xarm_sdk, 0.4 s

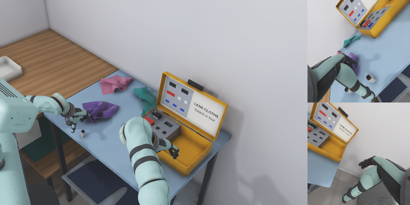R 515 -58 1083, 0 0 -100, 100 0 0, 81, tips 13 -10 103, 18 89 104, 3 90 105. L 370 400 874, 0 0 -100, -93 -36 0, 60, tips 12 10 103, 13 -87 104, 5 -36 65. Base. Camera 159 -637 1910, 36 66 -65, 90 -44 6
right.set_servo_cartesian([515.4, -57.6, 1083.2, -179.9, 0.1, 90.0])
right.set_gripper_position(850)
right.move_thumb(12.6, -10.3, 103.3)
right.move_index(17.8, 89.0, 104.3)
right.move_middle(3.4, 89.6, 105.3)
left.set_servo_cartesian([370.5, 400.2, 873.7, -179.8, -0.1, -69.0])
left.set_gripper_position(628)
left.move_thumb(12.5, 10.4, 103.0)
left.move_index(12.6, -87.2, 104.4)
left.move_middle(5.2, -36.3, 65.3)
base.move(0.0, 0.0, 0.0)

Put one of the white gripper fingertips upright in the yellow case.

right.set_servo_cartesian([515.5, -57.6, 1083.1, -179.9, 0.0, 90.0])
left.set_servo_cartesian([370.5, 400.8, 870.9, -179.8, -0.1, -69.0])
left.set_gripper_position(576)
left.move_thumb(12.4, 2.8, 104.9)
left.move_index(13.0, -86.1, 104.8)
left.move_middle(5.5, -36.2, 63.3)
